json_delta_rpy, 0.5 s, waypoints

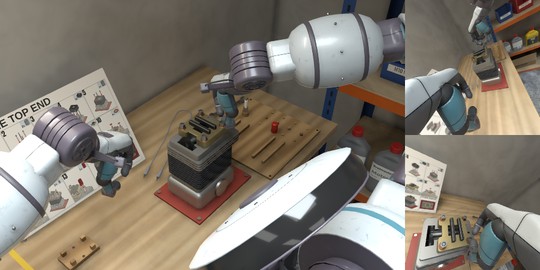R 595 -358 1058, 0 0 -100, 85 -52 0, 3, tips 24 41 133, 27 76 135, 9 54 92. L 617 -43 1047, 1 0 -100, -49 87 0, 12, tips 24 -35 134, 26 -81 136, 9 -54 93. Base. Camera -30 322 1786, 55 -53 -65, -70 -71 -1

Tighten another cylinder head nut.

{"right": {"position": {"x": 1.5, "y": -1.6, "z": 0.2}, "rotation": {"roll": 0.0, "pitch": -0.1, "yaw": 21.0}, "thumb": {"thumb_x": -0.1, "thumb_y": -0.5, "thumb_z": 0.0}, "index": {"index_x": -0.5, "index_y": 0.3, "index_z": 0.0}, "middle": {"middle_x": 0.0, "middle_y": 0.9, "middle_z": -0.7}}, "left": {"position": {"x": 0.1, "y": 0.0, "z": -0.3}, "thumb": {"thumb_x": 0.1, "thumb_y": 0.7, "thumb_z": 0.1}, "index": {"index_x": 0.0, "index_y": 0.0, "index_z": -0.1}, "middle": {"middle_x": 0.0, "middle_y": 0.0, "middle_z": 0.1}}}
